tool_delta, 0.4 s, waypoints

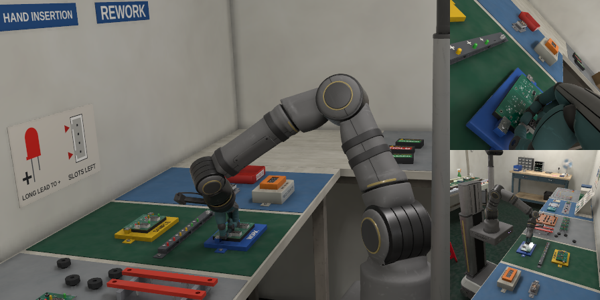R -27 508 1281, -1 100 6, 43 -5 90, 0, tips 15 30 91, 16 45 91, 5 37 56. Camera 527, -2 23 97, 100 7 0

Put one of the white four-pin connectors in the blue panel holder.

R500500500500500500504t500497500i499504500m500500500
